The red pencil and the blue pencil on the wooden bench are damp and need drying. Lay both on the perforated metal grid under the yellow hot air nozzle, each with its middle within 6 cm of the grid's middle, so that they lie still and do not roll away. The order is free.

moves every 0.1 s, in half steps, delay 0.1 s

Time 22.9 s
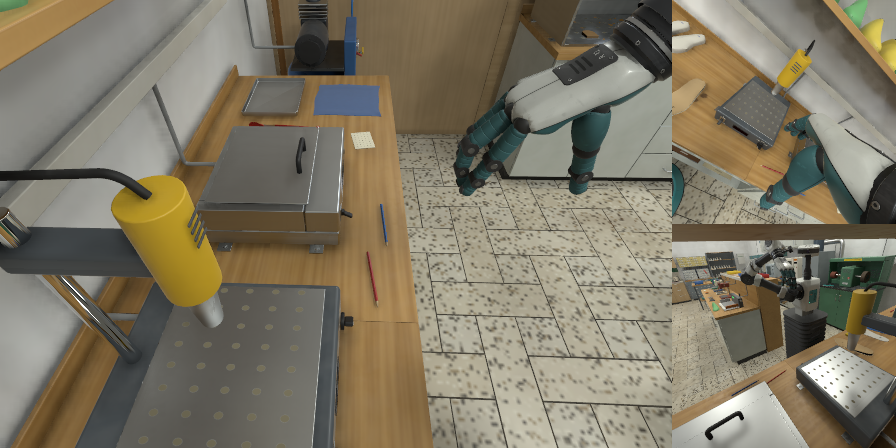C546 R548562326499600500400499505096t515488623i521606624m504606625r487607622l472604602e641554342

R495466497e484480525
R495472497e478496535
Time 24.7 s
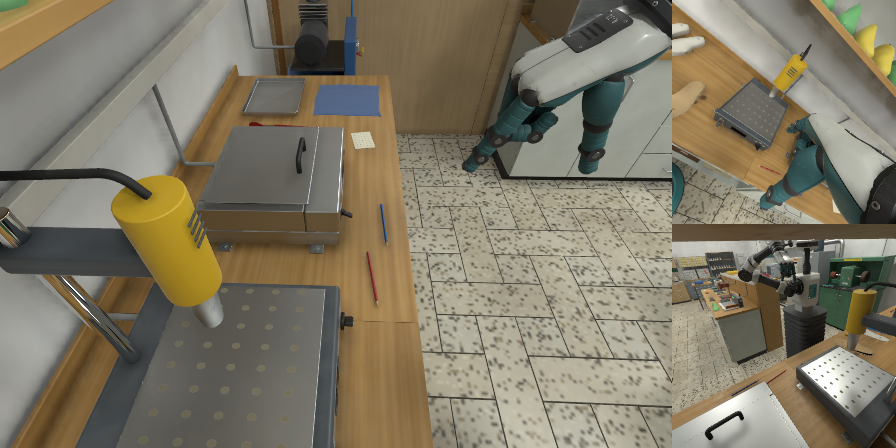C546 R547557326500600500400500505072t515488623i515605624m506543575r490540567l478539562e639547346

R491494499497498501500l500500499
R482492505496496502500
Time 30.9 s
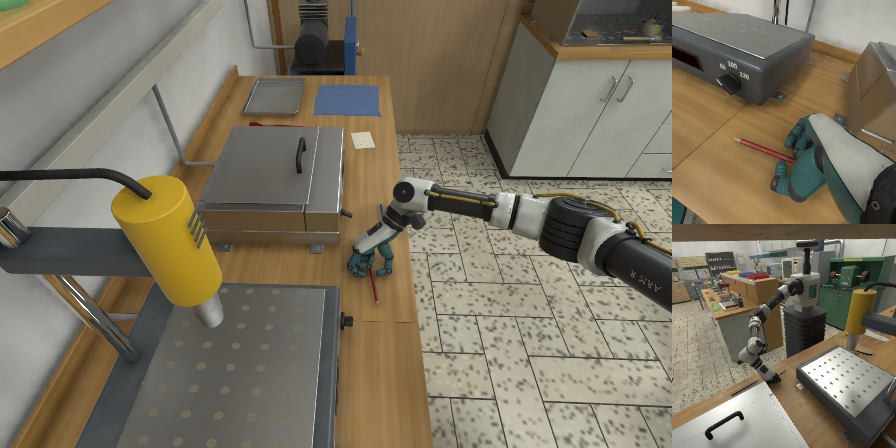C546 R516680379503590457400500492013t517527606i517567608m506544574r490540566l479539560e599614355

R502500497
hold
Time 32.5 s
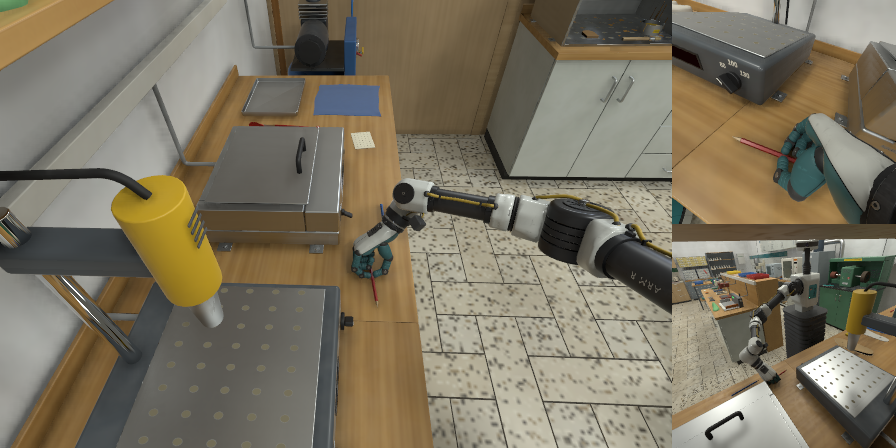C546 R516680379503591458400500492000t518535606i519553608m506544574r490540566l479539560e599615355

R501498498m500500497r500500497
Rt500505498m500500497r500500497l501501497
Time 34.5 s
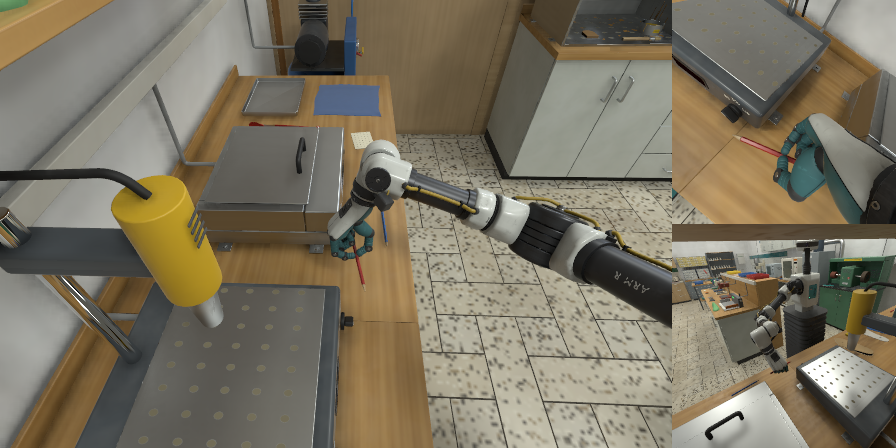C546 R506653375528595484404526487000t518536606i519553608m507545564r490543557l478541552e587615353

R462434471522522509500t501507497i502493496r500501499
R462454466516528515500
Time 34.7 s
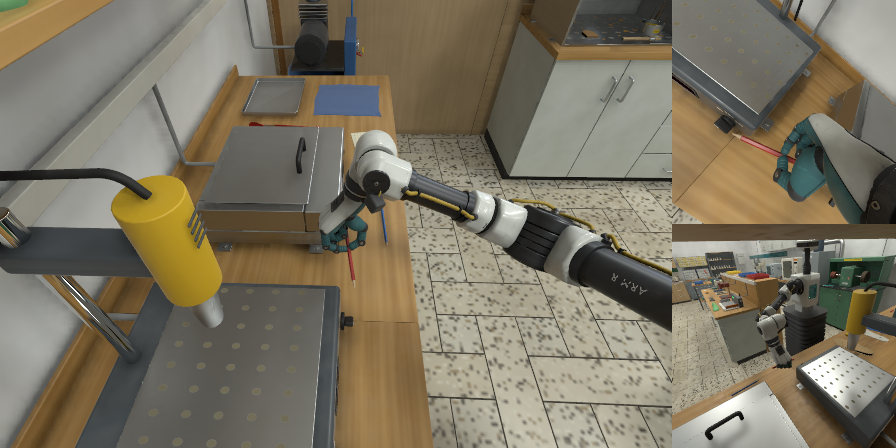C546 R501646372526596492403525496000t518536606i519553608m507545563r490542556l478541551e584616352

R463470465512528519500t501508496i502492495
R462484462508526521500t501507497
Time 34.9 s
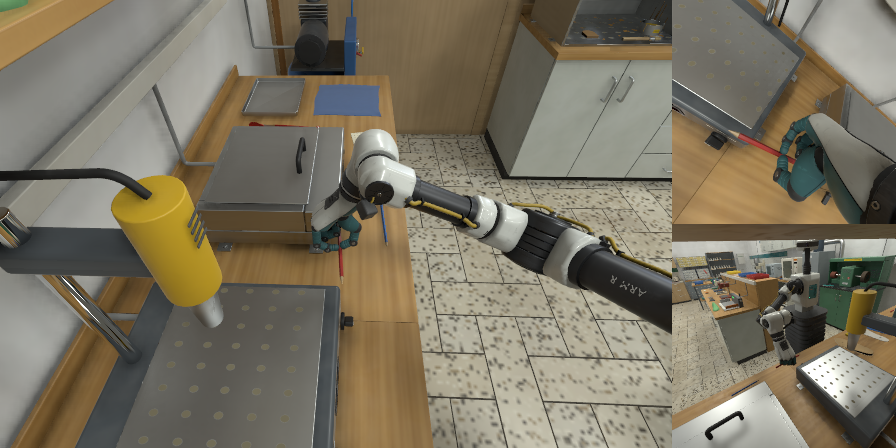C546 R497641369519598495402519507000t519536606i522553608m507545563r490543556l478541551e583617351

R464490460506526525500t500505498i497494497l500501500
R465496459503526525500t501504498i494497498
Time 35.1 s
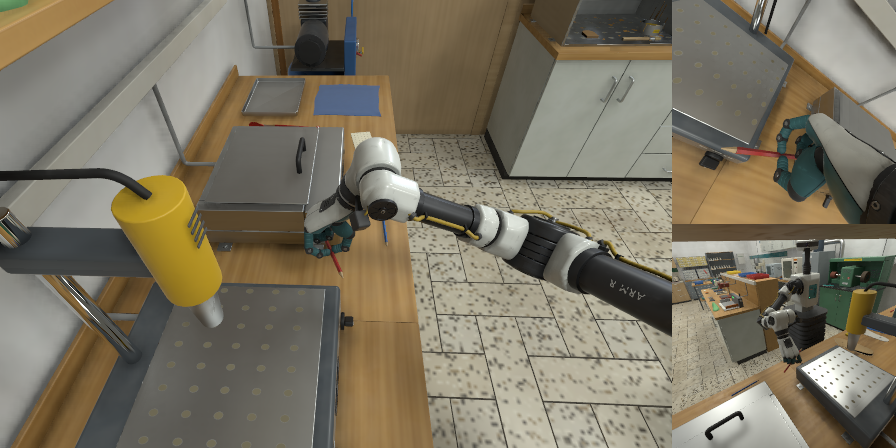C546 R492640366510599496402511517000t518536606i525551607m507545563r490543556l478541551e584620350

R466500460500526526500i496497498m500500501r500499501l500500501
R466502460497524527500
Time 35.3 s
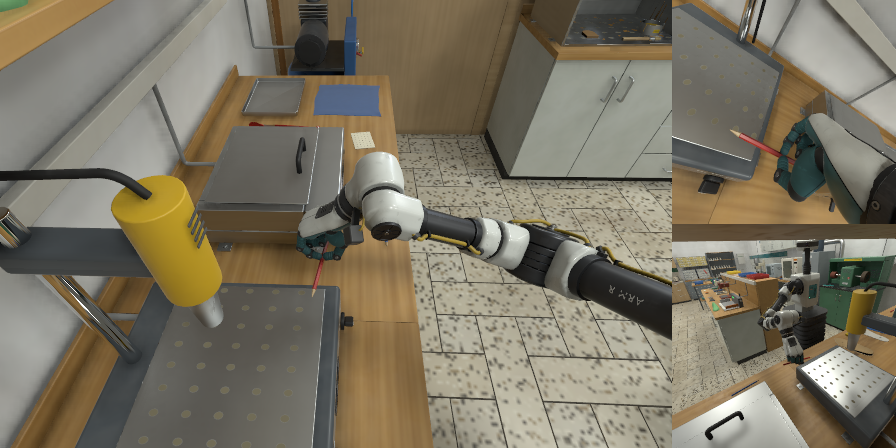C546 R488640362500600496404501527000t518536607i519552608m507545563r490543556l478542551e585623348

R466502457495524527500m500500502
R463504453489524524500i501497498r500500501
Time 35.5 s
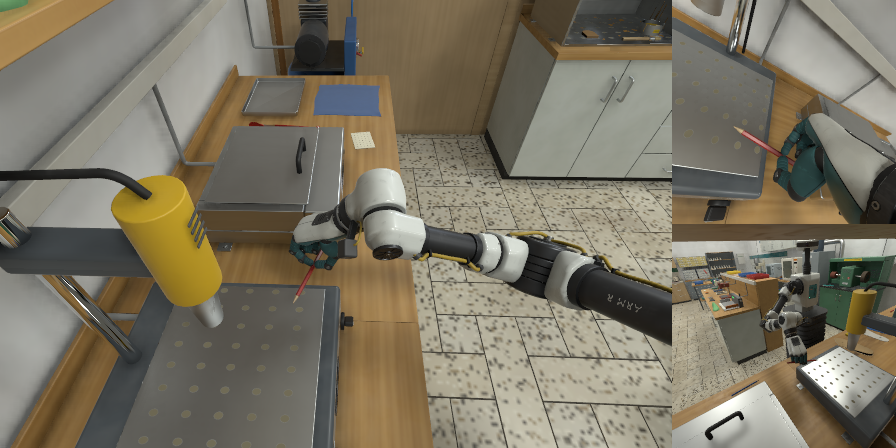C546 R485641359493600496406495533000t518536607i519552608m507545563r490542557l478542552e585627345

R463506450483522520500
R459508448478520517500l501499501
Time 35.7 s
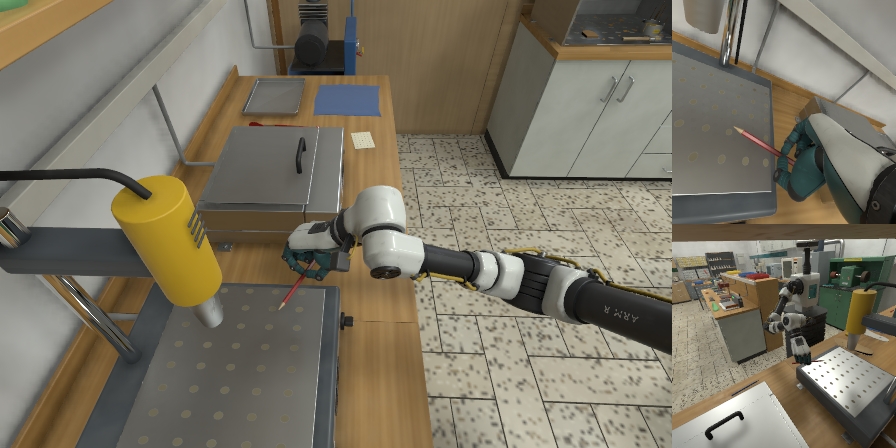C546 R480641353481598492411487544000t518536606i519552608m507545565r490542557l478542552e583633341

R456512446474522512500
R448516444471520505500
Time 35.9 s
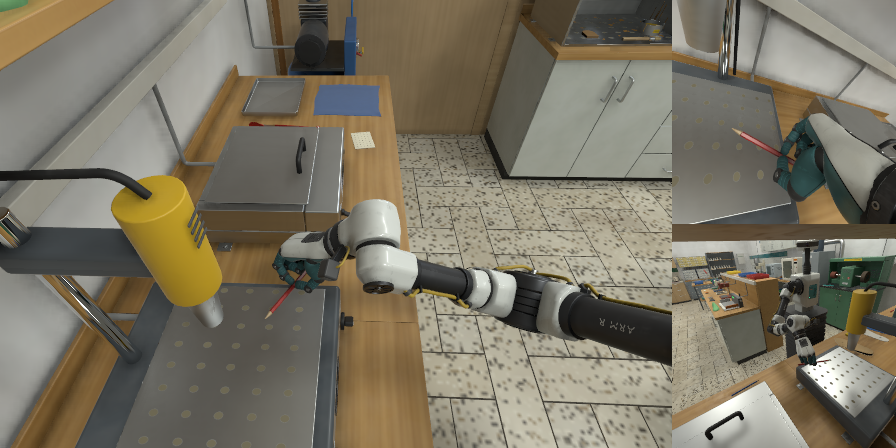C546 R475643347475596485416486552000t518536606i519552608m507545565r490542558l478541552e580638335

R445520441471520501500
R443526440475522498500
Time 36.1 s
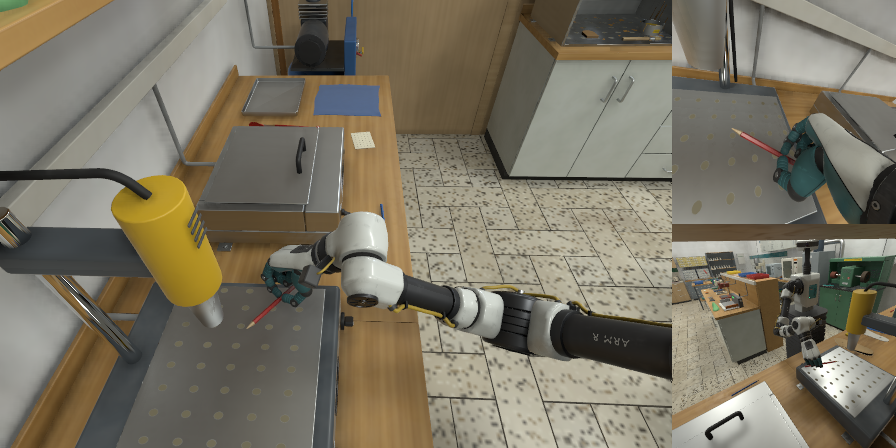C546 R469645341472593476420491559000t518536606i520552608m507545565r490542558l479541553e573642327

R442528442482522495500
R451528450490520496500i500496498
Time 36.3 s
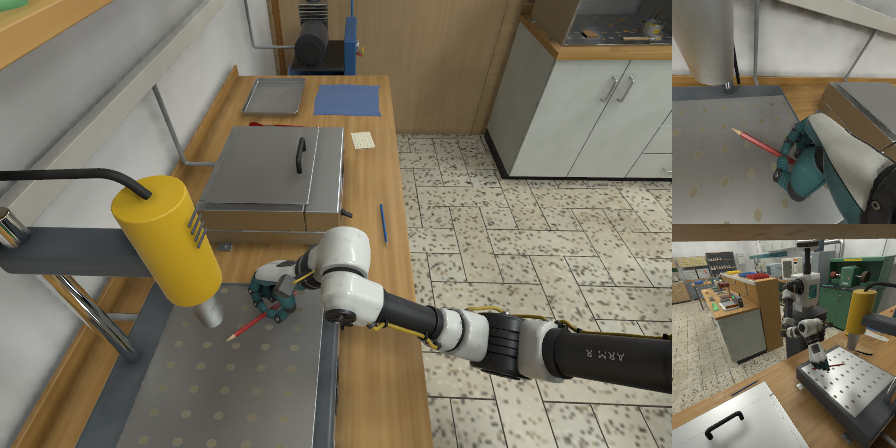C546 R462648335471591470425498566000t518536606i520552608m507545565r490542558l479541553e566644318

R462526459497518498500
R475522472500516500500
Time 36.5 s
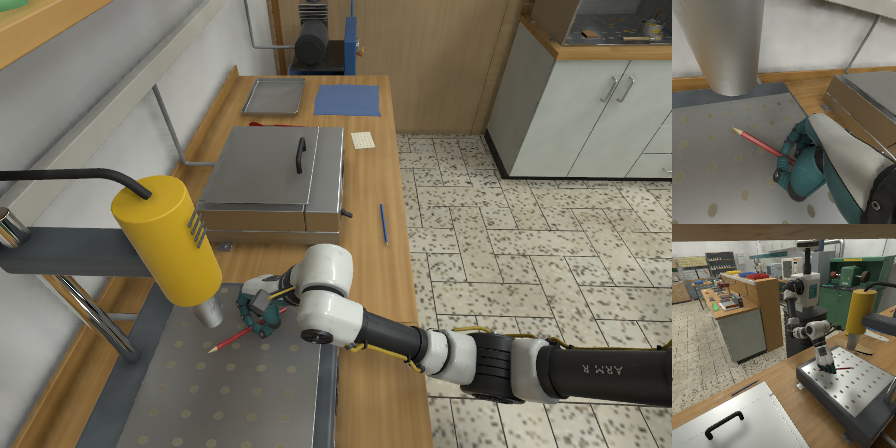C546 R457651330470591470430501571000t518536606i519552608m507545565r490542558l479541553e559645309

R483512482502510501500i501497498
R492506490
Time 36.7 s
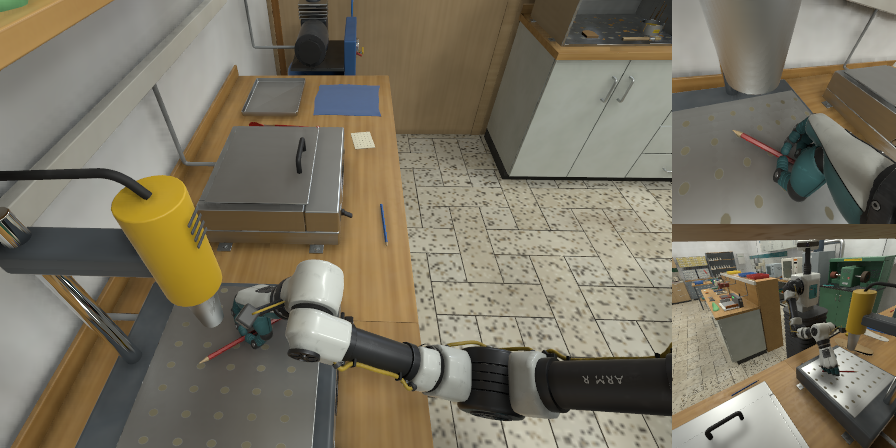C546 R454654327469590471434501575000t518536606i519552608m507545565r490542558l479541553e556645303

R499500494502502501500
hold
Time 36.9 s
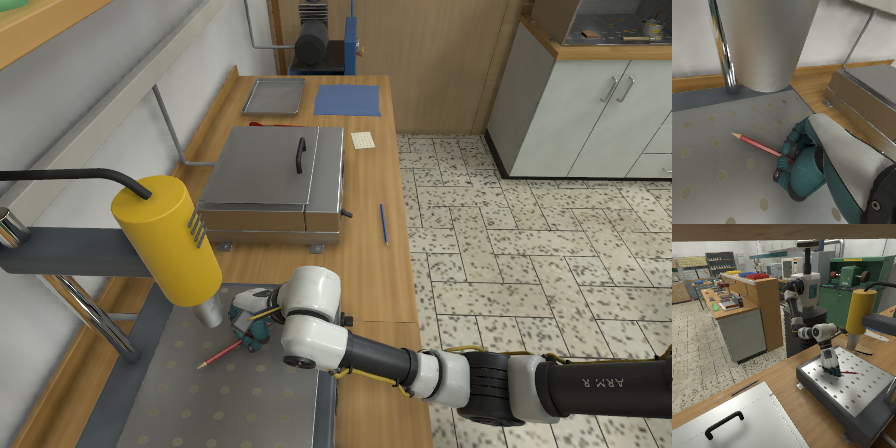C546 R454654327469591472434501575000t518536606i519553608m507545565r490542558l479541553e556645301

hold
hold
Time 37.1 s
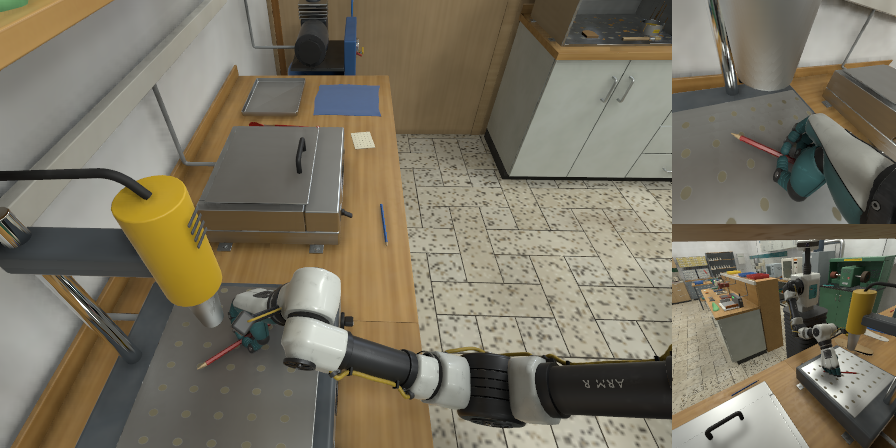C546 R454654327468591472435500576000t518536606i519553608m507545565r490542558l479541553e556646301

R503502499
R503506499
R503506499
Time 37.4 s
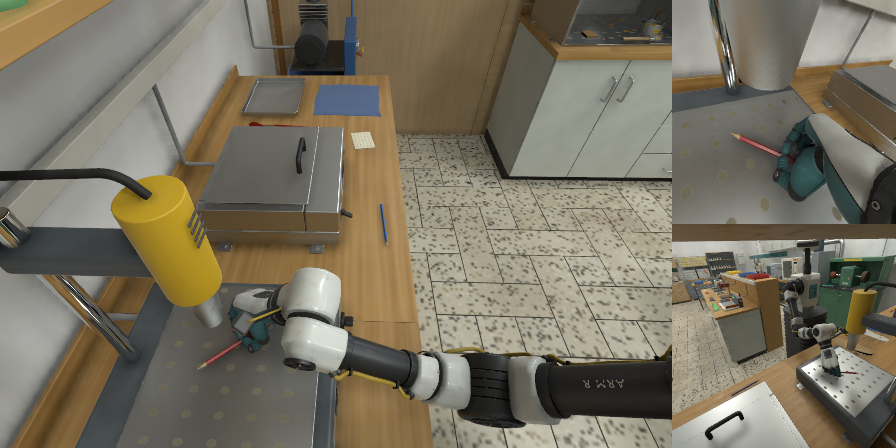C546 R454654327468591472435500576000t518536606i519553608m507545565r490542558l479541553e556646301

R502504497
R502506497
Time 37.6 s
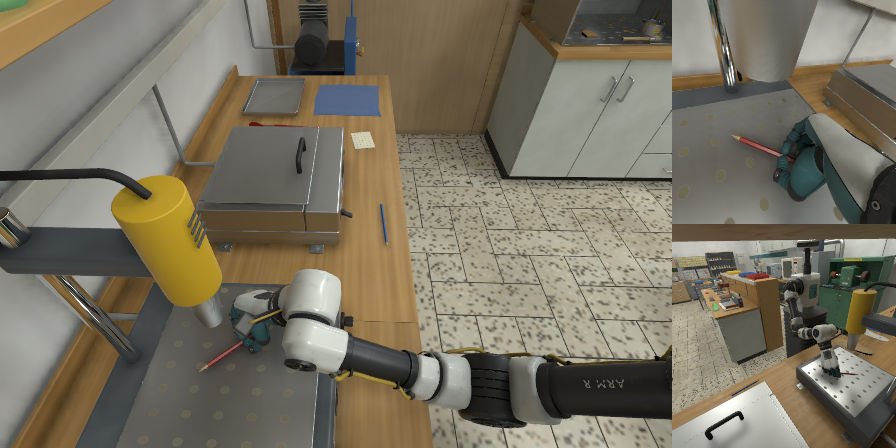C546 R454656327468591472435500576000t519536606i519553608m507545565r490542558l479541553e556646301

R502506497
R501496498i500496497
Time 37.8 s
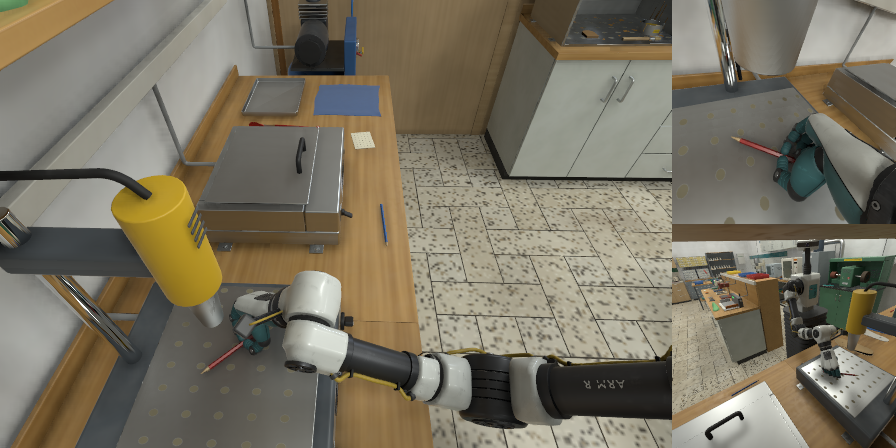C546 R454657327468591472435500576000t518536606i519553608m507545565r490542558l479541553e556646301

Rl500501500
R501496498m500500499r500500499l500501499
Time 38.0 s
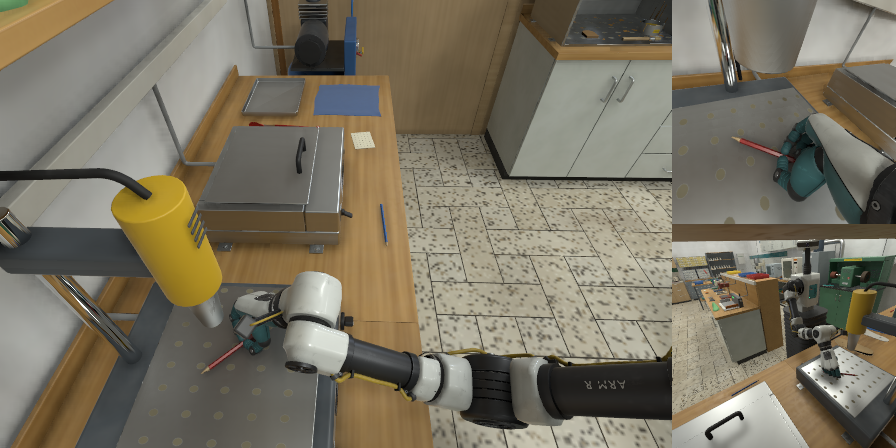C546 R454657327468591472435500576000t518536606i519553608m507545565r490542558l479541553e556646301

hold
hold
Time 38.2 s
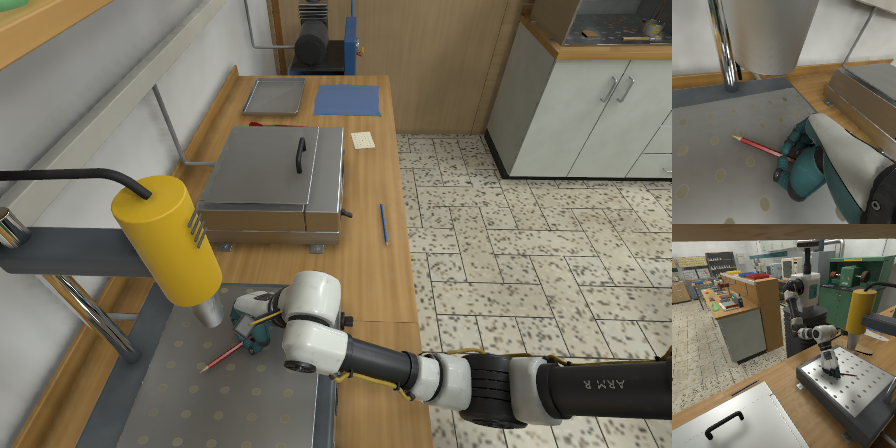C546 R453657327468591472435500576000t518536606i519553608m507545565r490542558l478541552e556646301

hold
Rt501503499i501497499
R501492498t500501500i500499500
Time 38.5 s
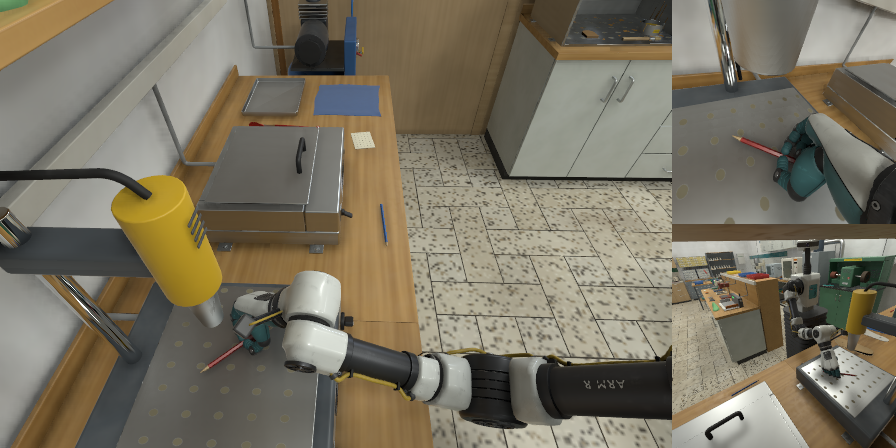C546 R454657327468591472435500576000t518536606i519553608m507545564r490542557l478542552e556646301

R503488499t500499500i500501500
R504484500502502501500t500496500i499503499
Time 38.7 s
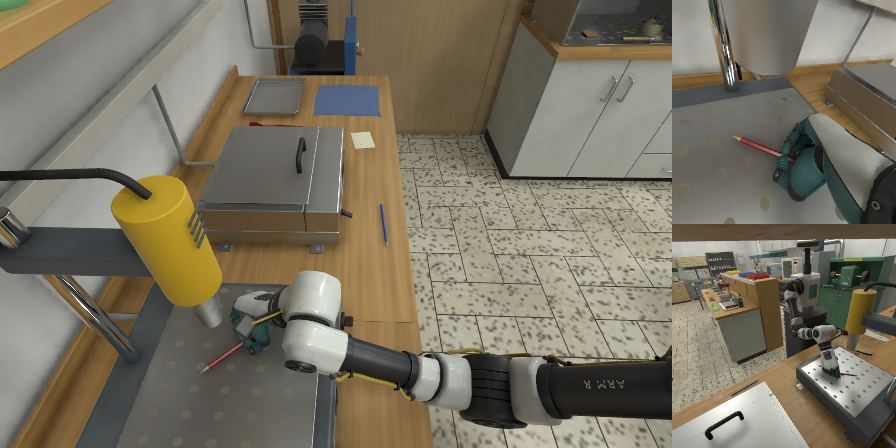C546 R454656327468591472435500576000t519536606i519553608m507545564r490542557l478542552e556646301

R510474504502504501500t500494500i499505499
R515464510502508504500t499490501i498513500m500501503r500499504l500499501
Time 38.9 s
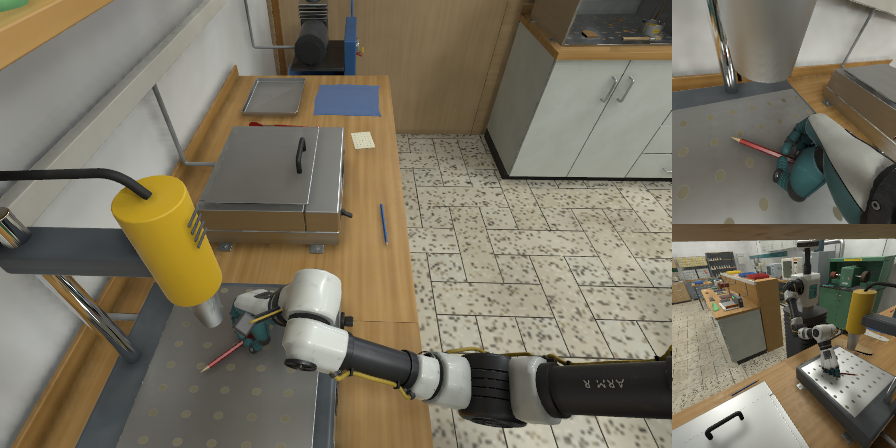C546 R454655327468591473435500576000t518535606i519554608m507545564r490542557l478542552e556646301

R524462525505516503500t499495500m500499507l500498505
R531470534507524504500i499507500m500498508
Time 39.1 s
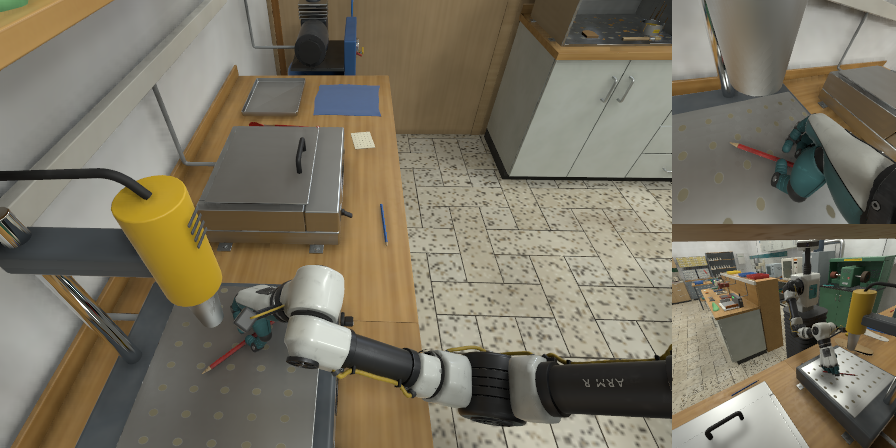C546 R455652328466590474437498578008t518529607i518560608m507545565r490542558l478541552e556646302

R532474539510530506500m499499506r500498504l500499503
R534480543514532509500l500500502
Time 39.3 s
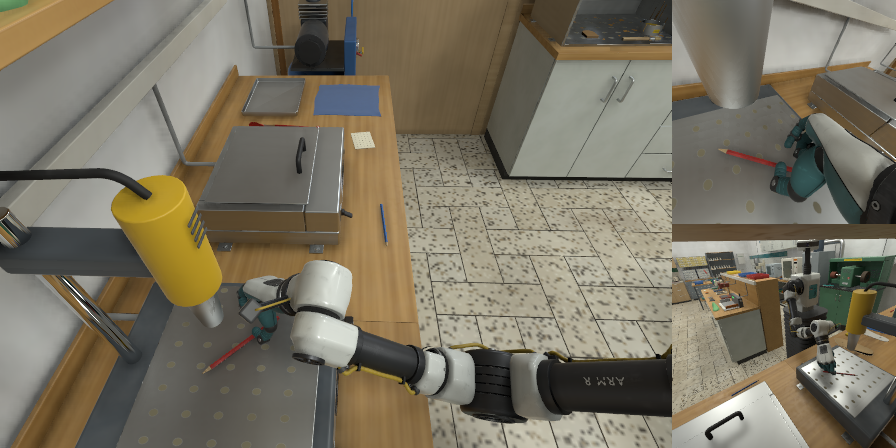C546 R458649332463591479444496583013t518527606i517566608m507544570r490541561l478540556e558646303

R534484543515532510500m500500502r500499503l501500502
R535484541516534512500r500500502
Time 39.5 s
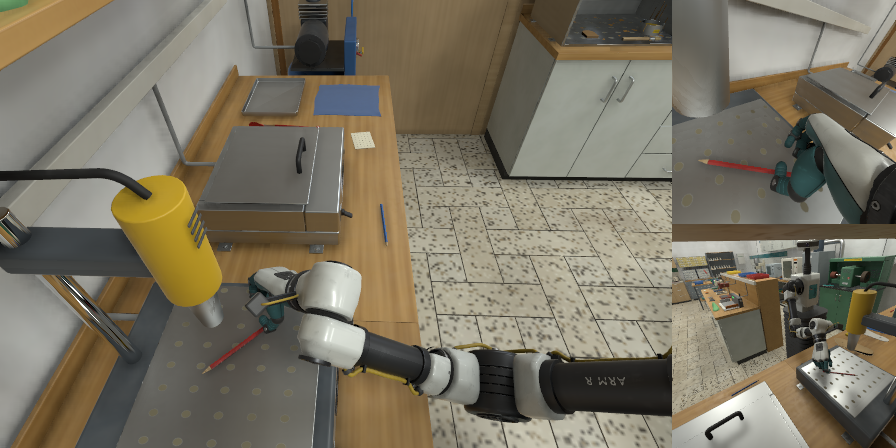C546 R460647336459590486452492587013t518527606i517567608m506543573r490540563l478539556e560648303

R537486542516534512500m500500501l501500502
R540486545514534511500r500501501
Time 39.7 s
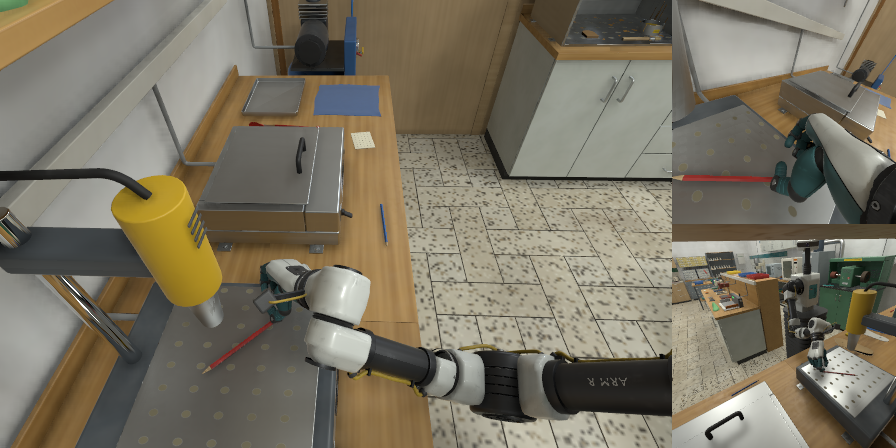C546 R465645342454589499466483593013t518527606i517567608m506543574r490540565l479539558e563649303

R544484549513534513500
R548486554511534512500
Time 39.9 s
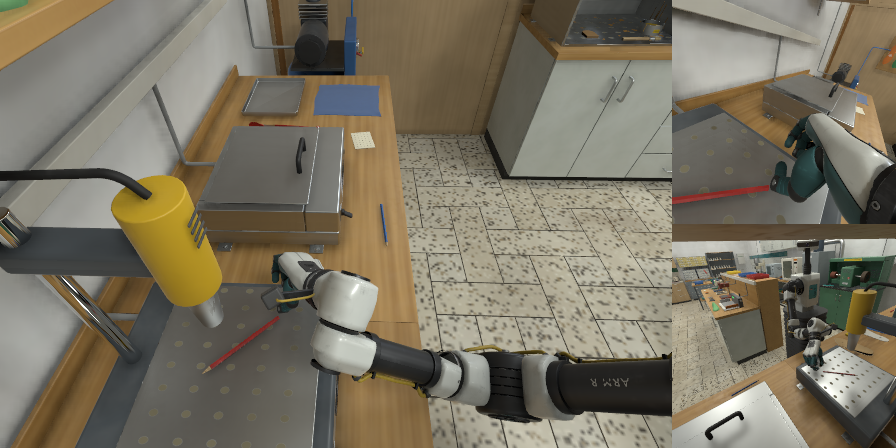C546 R469644348450586509479477595013t518527606i517567608m506543574r490540565l479539559e565651304

R553486562510536511500
R554488565505536510500
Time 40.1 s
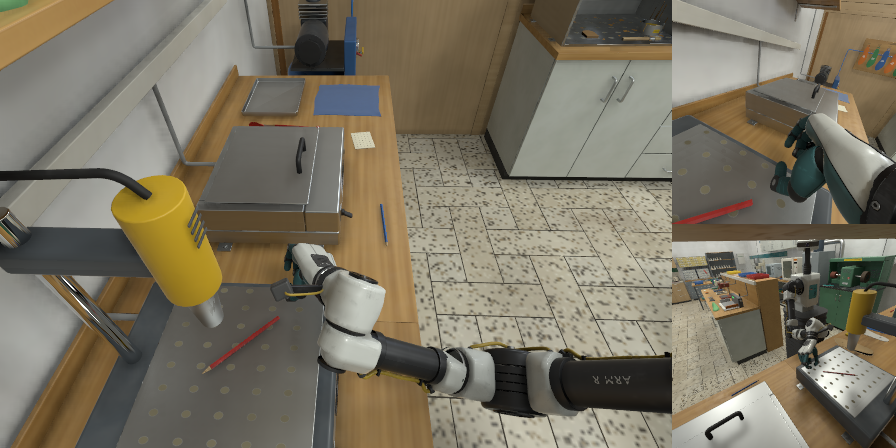C546 R474643354448583519492473596013t518527606i517567608m506543574r490540566l479539559e569652307

R557490571502536511500
R559490575501536510500
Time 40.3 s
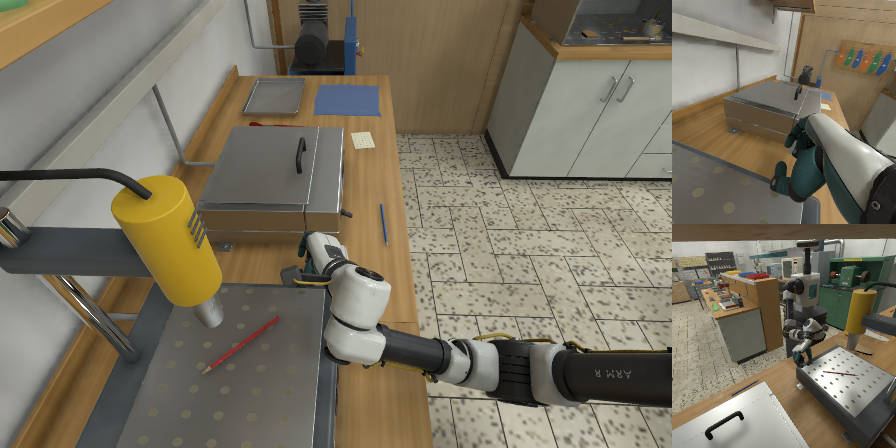C546 R479642362448581528506471595013t518527606i517567608m506543574r490540566l479539559e571651311

R561492579498538511500
R561494576496538510500
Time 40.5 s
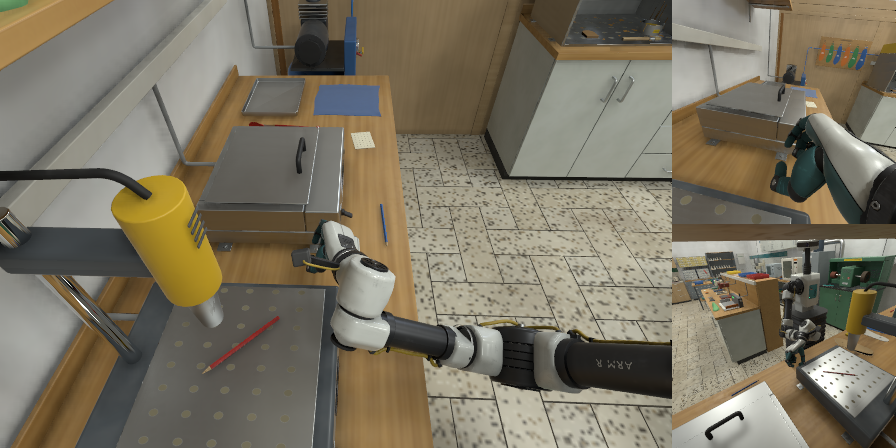C546 R486641370449578535519471594013t518527606i517567608m506543574r490540566l479539559e575650317

R561496579495538508500
R560496578495536508500
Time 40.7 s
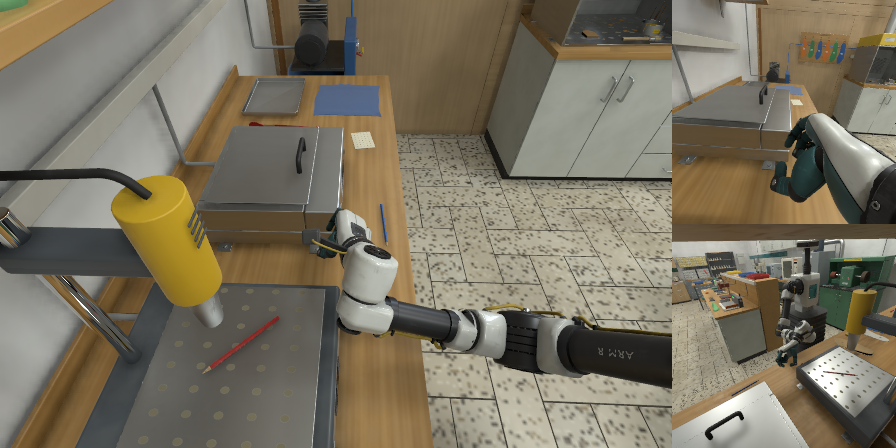C546 R492641379451577541533473590013t518527606i517567608m506543574r490540566l479539559e578647323

R561498579493538507500
R561502579491538506500
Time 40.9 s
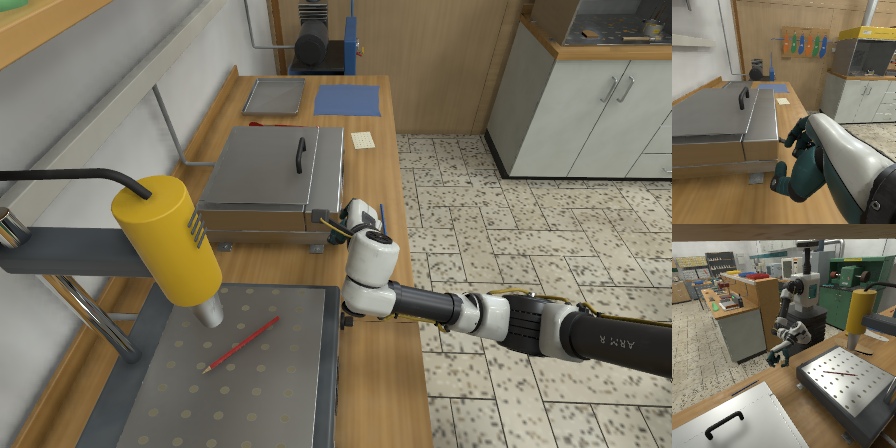C546 R497641385453577544543476587013t518527606i517567608m506543574r490540566l479539559e581644329

R560506578490536505500
R561508576488536504500
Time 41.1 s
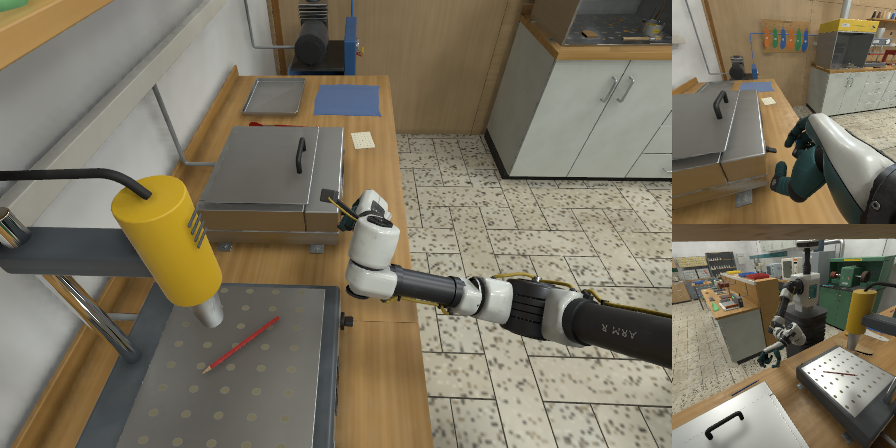C546 R505641396458577549558481579013t518527606i517567608m506543574r490540566l479539559e583640334

R558516572483534501500
R557526571479532499500
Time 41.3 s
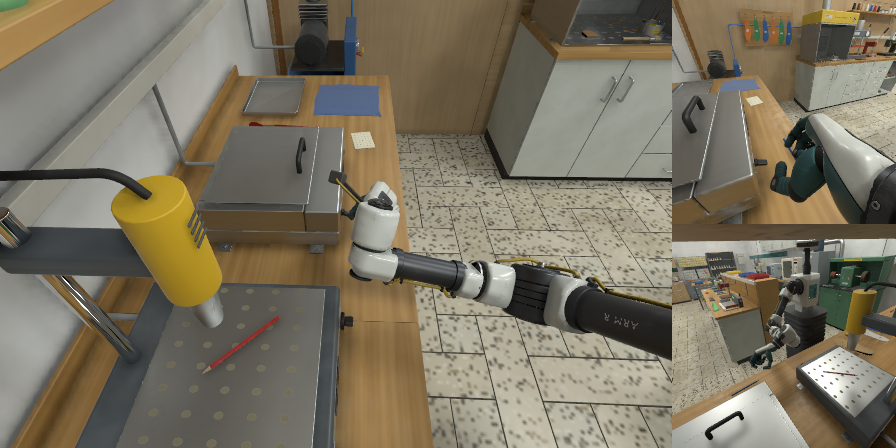C546 R511643405464578551568485572013t518527606i517567608m506543574r490540566l479539559e584636339

R554542565475530498500
R549556557475526498500
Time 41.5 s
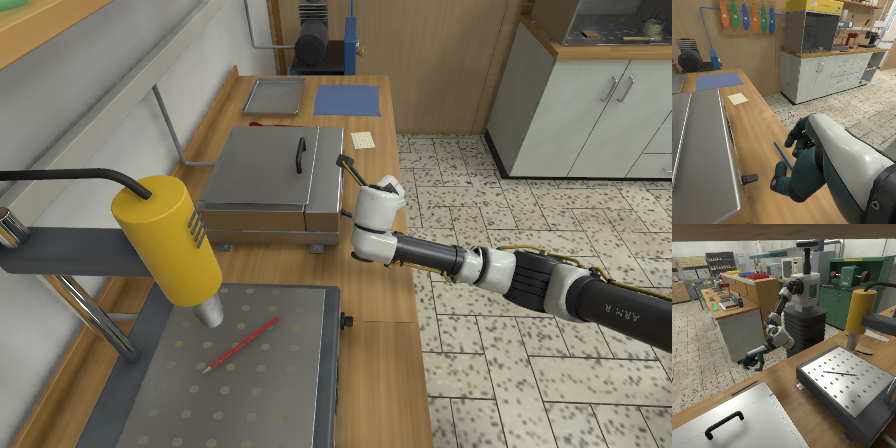C546 R518646413470582548576490564013t518527606i517567608m506543574r490540566l479539559e584632342

R540570545478520498500
R530578531482514498500
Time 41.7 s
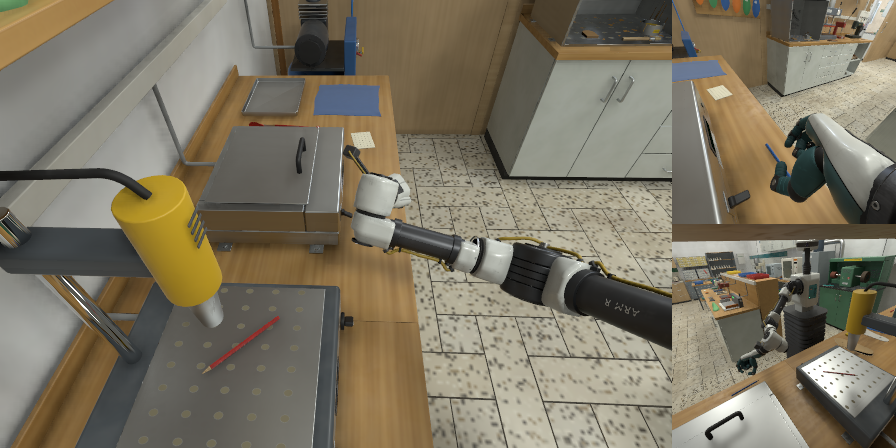C546 R523653419474587543582496557013t518527606i517567608m506543574r490540566l479539559e583629344

R518572516489508498500
R510560506494504498500
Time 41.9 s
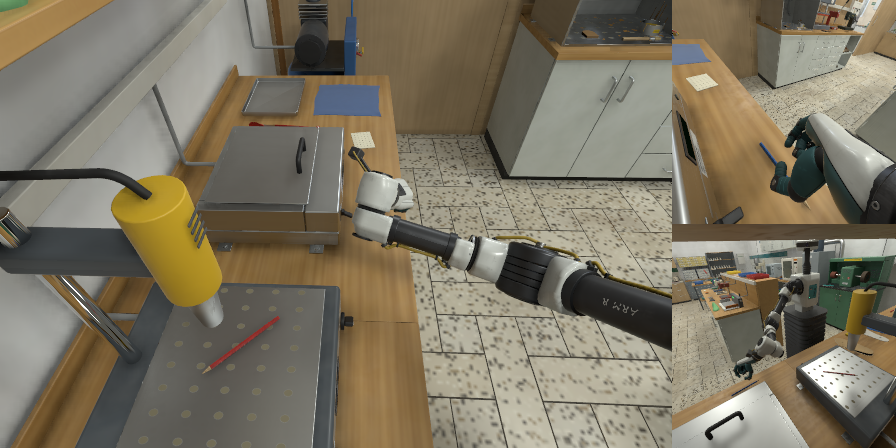C546 R526661423477590538585499552013t518527606i517567608m506543574r490540566l479539559e580629343

R506542499
R504526498
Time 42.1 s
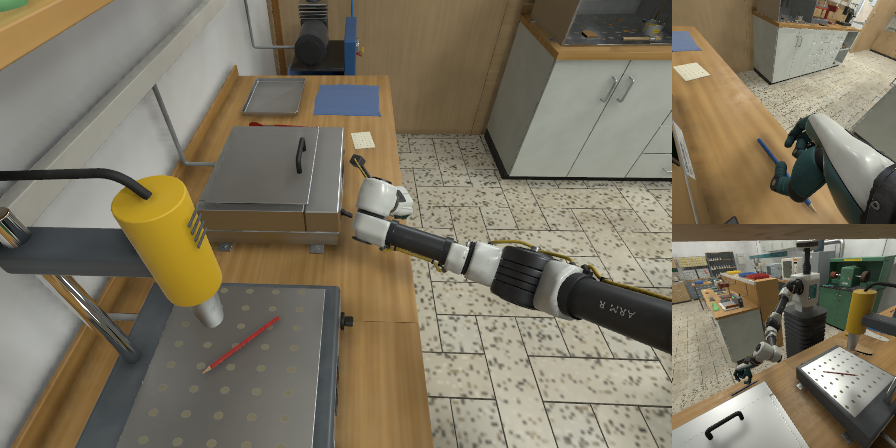C546 R527669424478591536586500551013t518527606i517567608m506543574r490540566l479539559e578630341

R502512497
hold
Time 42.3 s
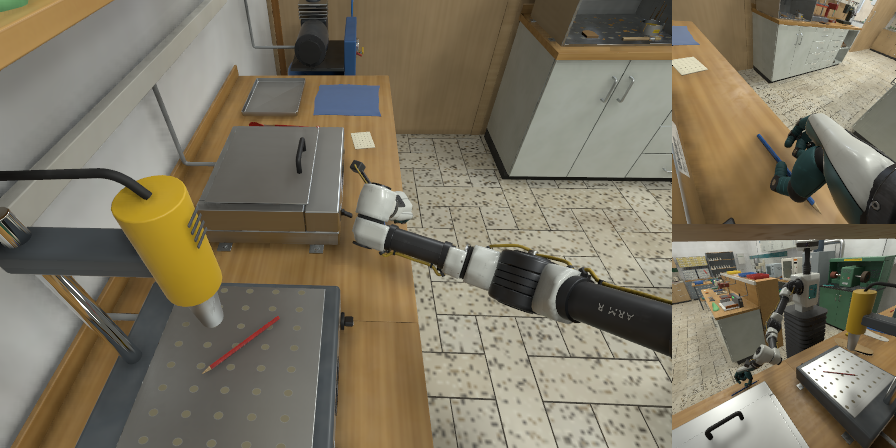C546 R528672424478591536586500551013t518527606i517567608m506543574r490540566l479539559e578631340

hold
hold
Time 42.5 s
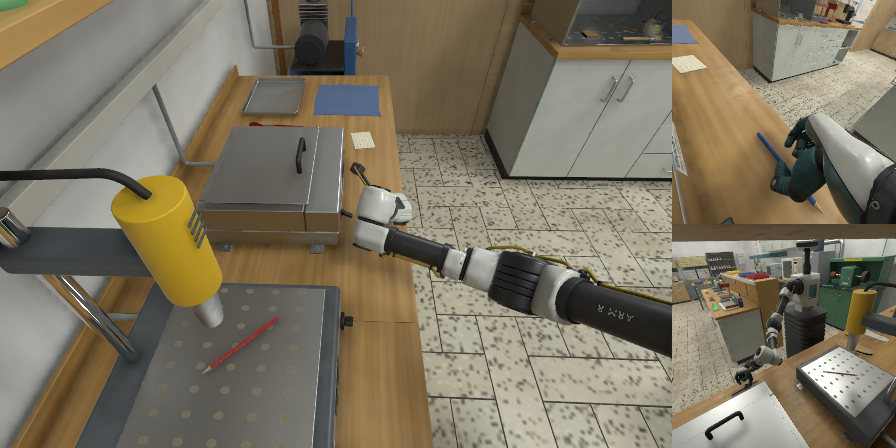C546 R528673424478591536586500551013t518527606i517567608m506543574r490540566l479539559e577631340

hold
hold
R503494499
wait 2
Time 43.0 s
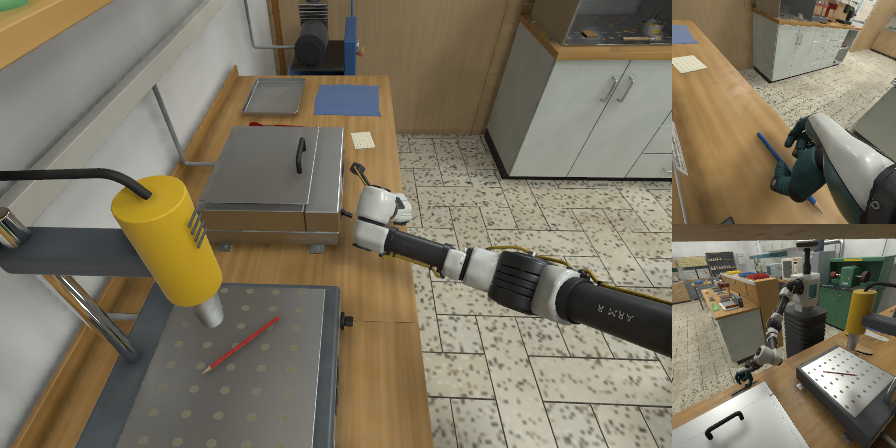C546 R528673424478591536586500551013t518527606i517567608m506543574r490540566l479539559e577631340

hold
R504506498
R505522496
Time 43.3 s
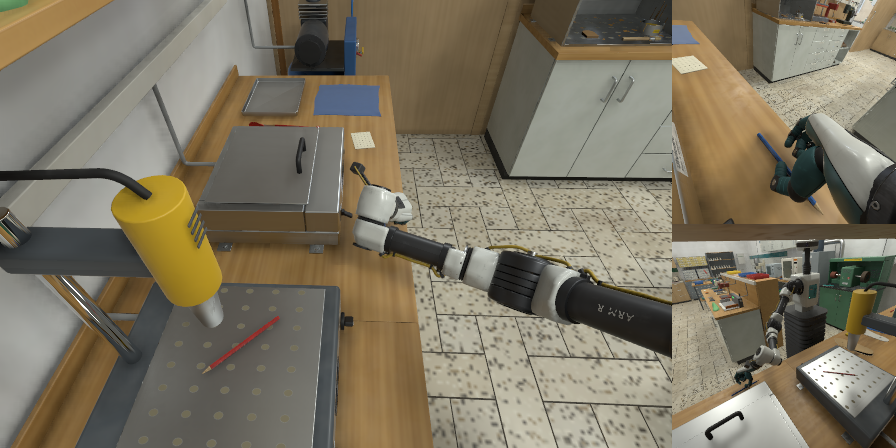C546 R528673424478591536586500551013t518527606i517567608m506543574r490540566l479539559e577631340

R505532496
R504528498
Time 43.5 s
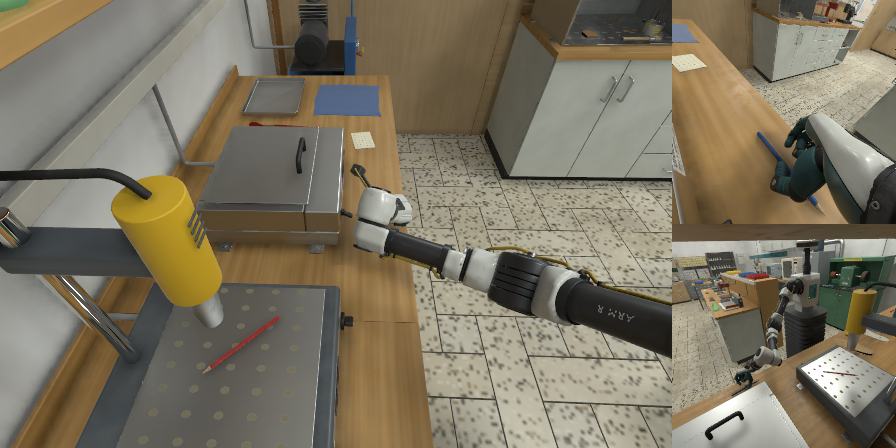C546 R528675424478591536586500551013t518527606i517567608m506543574r490540566l479539559e577632339

R502516497
R502506497
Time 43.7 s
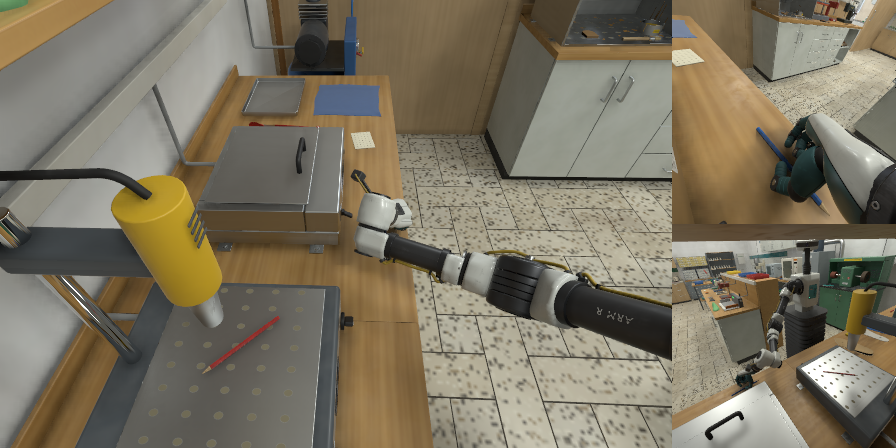C546 R528679424479591536586500551013t518527606i517567608m506543574r490540566l479539559e576633338

R502500497
hold
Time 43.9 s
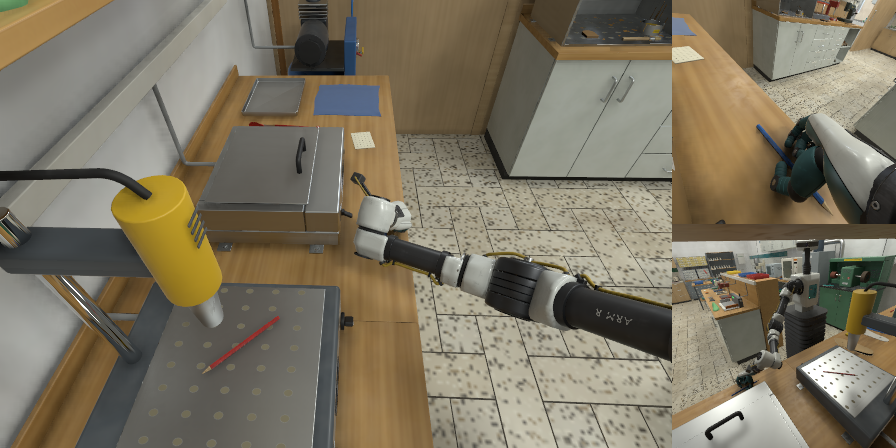C546 R528680424478591536586500551013t518527606i517567608m506543574r490540566l479539559e576633338

R502498497
hold
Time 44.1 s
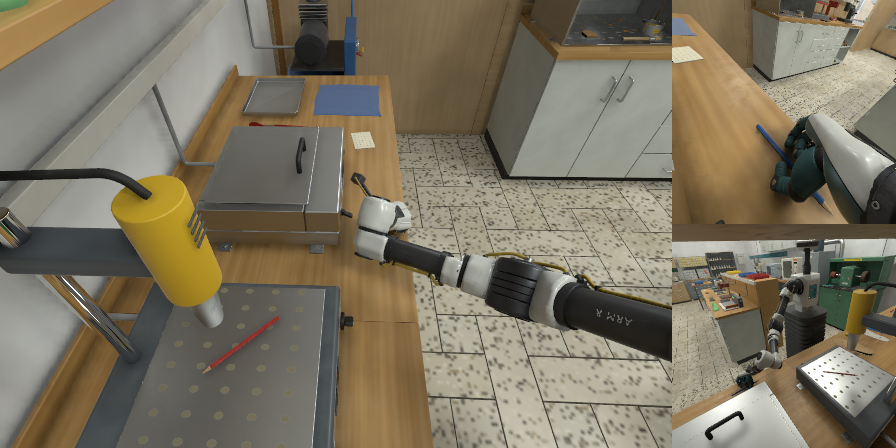C546 R528680424478591536586500551013t518527606i517567607m506543574r490540566l479539559e576633338

hold
Rt500505500i501495500
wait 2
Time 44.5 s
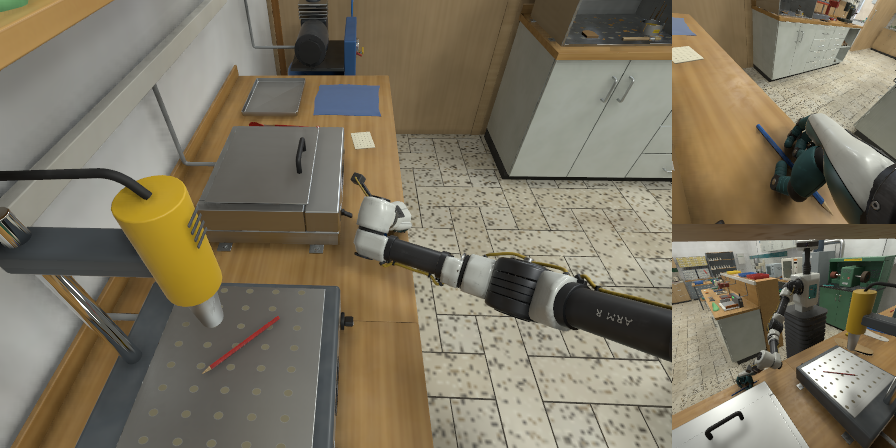C546 R528680424478591536586500551010t518529606i518564608m506543574r490540566l479539559e576633338

Ri500495500
hold
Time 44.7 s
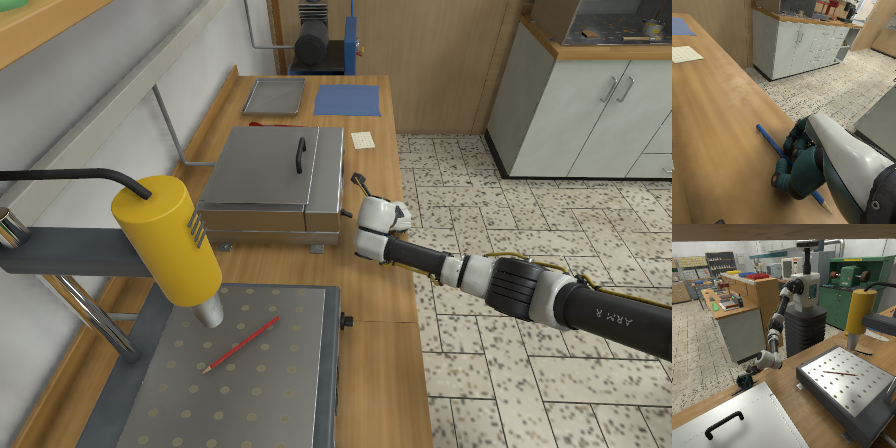C546 R528680424478591536586500551006t518532606i518562607m506543574r490540566l479539559e576633338

Rt499502500i500496500
Rt499503500i500496500
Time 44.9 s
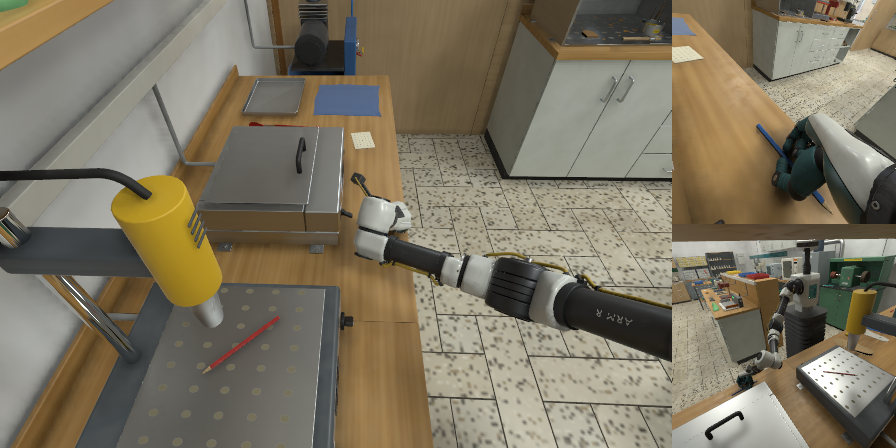C546 R528680424478591536586500551004t518532606i518559607m506543574r490540566l479539559e576633338

R502498497i500496500
Rt500499500i500500501
